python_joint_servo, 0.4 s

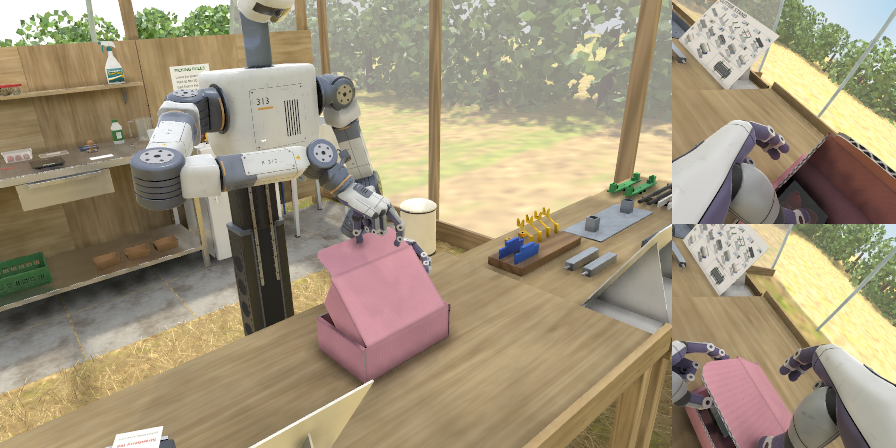R joints 75 33 -90 114 43 -60 62, 510 7 247, 3 11 -99, 86 51 8, 75, tips 15 2 124, 24 92 125, 7 92 125, -10 41 66, -21 39 60. L joints -4 22 -42 110 -52 -56 149, 503 104 127, 77 -48 -41, -53 -85 0, 68, tips 15 -5 124, 23 -88 126, 6 -88 125, -10 -41 64, -22 -40 58. Torso joints 819. Base. Camera 1262 -624 669, -77 53 -36, 59 81 -7
right.servo_j([1.317, 0.577, -1.563, 1.998, 0.747, -1.056, 1.074])
right.gripper.move(0.075)
right.move_thumb(0.015, 0.002, 0.124)
right.move_index(0.024, 0.092, 0.125)
right.move_middle(0.007, 0.092, 0.125)
right.move_ring(-0.010, 0.041, 0.066)
right.move_little(-0.021, 0.039, 0.060)
left.servo_j([-0.065, 0.379, -0.736, 1.923, -0.908, -0.983, 2.592])
left.gripper.move(0.068)
left.move_thumb(0.015, -0.005, 0.124)
left.move_index(0.023, -0.088, 0.126)
left.move_middle(0.006, -0.088, 0.125)
left.move_ring(-0.010, -0.041, 0.064)
left.move_little(-0.022, -0.040, 0.058)
torso.move(0.819)
base.move(0.000, 0.000, 0.000)

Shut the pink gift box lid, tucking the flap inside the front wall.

right.servo_j([1.317, 0.574, -1.564, 1.994, 0.747, -1.056, 1.074])
left.servo_j([-0.135, 0.481, -0.720, 2.019, -0.858, -0.958, 2.563])
left.move_middle(0.006, -0.087, 0.126)
left.move_ring(-0.010, -0.040, 0.065)
left.move_little(-0.021, -0.039, 0.060)
